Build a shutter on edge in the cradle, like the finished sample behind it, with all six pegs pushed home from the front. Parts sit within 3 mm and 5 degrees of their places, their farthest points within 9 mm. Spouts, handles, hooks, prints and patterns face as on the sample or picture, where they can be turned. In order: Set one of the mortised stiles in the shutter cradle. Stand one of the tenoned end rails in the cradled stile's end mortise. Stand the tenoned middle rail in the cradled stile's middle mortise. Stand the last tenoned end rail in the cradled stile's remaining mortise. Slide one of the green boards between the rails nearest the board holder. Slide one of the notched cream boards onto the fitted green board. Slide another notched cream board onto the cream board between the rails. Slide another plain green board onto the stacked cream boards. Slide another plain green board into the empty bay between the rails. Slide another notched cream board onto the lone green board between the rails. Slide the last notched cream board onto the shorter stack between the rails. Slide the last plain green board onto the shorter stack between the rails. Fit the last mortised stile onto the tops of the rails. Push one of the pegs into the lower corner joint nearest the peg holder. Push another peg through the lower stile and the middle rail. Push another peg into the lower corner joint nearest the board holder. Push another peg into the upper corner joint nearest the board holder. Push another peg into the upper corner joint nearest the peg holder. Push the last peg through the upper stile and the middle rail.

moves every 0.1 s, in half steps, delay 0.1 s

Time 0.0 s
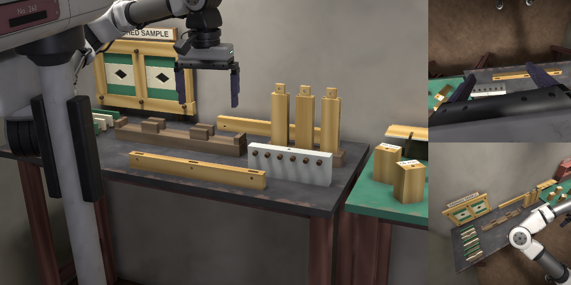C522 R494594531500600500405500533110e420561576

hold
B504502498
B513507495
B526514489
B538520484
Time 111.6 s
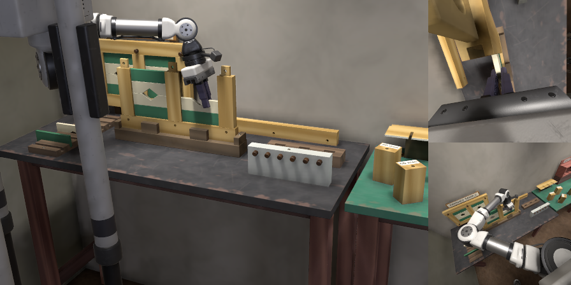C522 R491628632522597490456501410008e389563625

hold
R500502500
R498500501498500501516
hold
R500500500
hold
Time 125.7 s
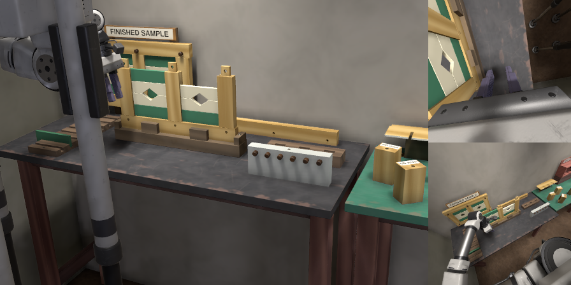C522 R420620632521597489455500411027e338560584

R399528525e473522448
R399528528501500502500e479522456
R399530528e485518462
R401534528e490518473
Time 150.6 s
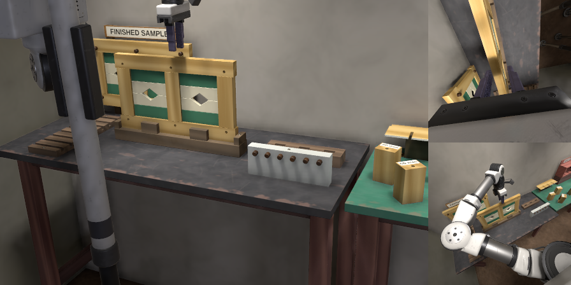C522 R468585638500600501455501411034e381539615

B452529501
B457526500
B467520500
B480512500
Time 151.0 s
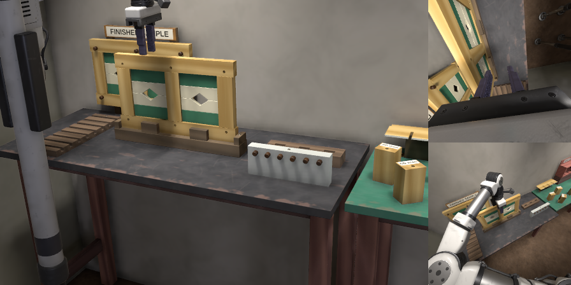C522 R448585626501600501456501410034e362539603

hold
hold
hold
hold
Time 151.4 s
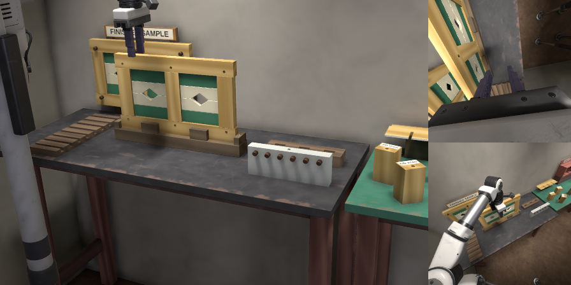C522 R443585623501600501456501410034e356539600

hold
hold
hold
hold
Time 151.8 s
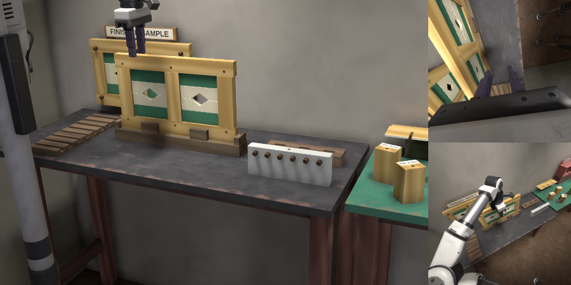C522 R443585623500600501456501410034e357539600

hold
R512510490503508501492
R528520477506516501500
R543532460509526503500
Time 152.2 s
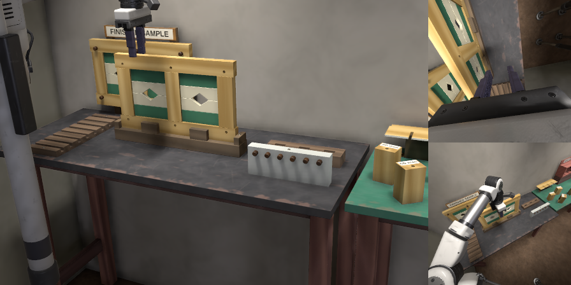C522 R444586622500600502454502411034e357539600

R552538452510534505500
R558542446510538505500
R559542445512538504500
R559542445512536504500
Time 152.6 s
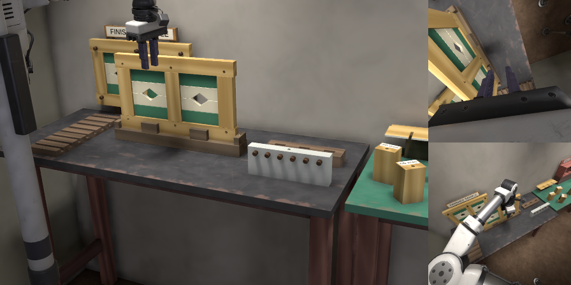C522 R454593613498600509435506424026e365540603

R559540445512536504500
R559540445511538502500
R562542445511538502500
R562542445512536504500
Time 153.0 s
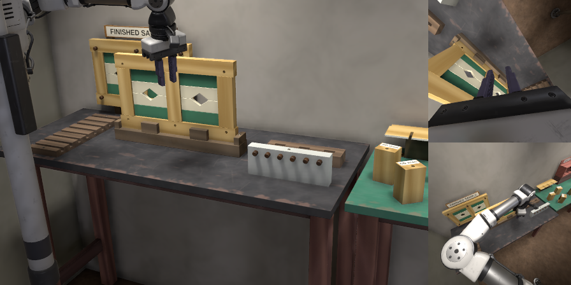C522 R467602601499598518417509445026e378541606

R562540445512538504500
R563540447512538504500
R563540447512538504500
R564540449512536504500
